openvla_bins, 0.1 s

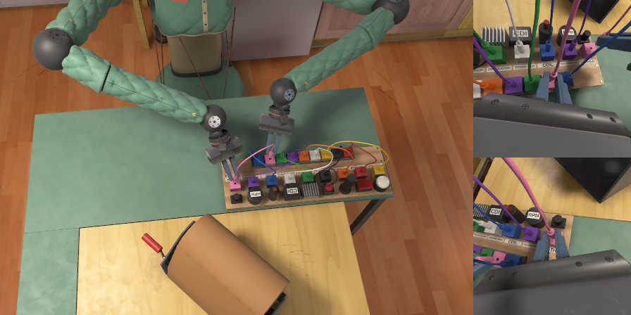R -10 60 1486, 31 88 37, -89 41 -22, 12. L 119 -22 1534, -15 93 33, -98 -19 7, 12. Base. Camera 1451, 2 -44 -90

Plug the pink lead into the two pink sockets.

128 128 128 128 128 128 1 128 128 128 128 128 128 1 128 128 128
